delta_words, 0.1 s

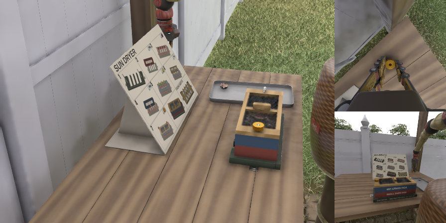R -21 638 1606, 0 100 0, 82 0 58, 27. Camera 672, -1 47 88, 100 2 0

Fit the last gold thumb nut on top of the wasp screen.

R right 10 up 29 near 12 ccw 7 close 5
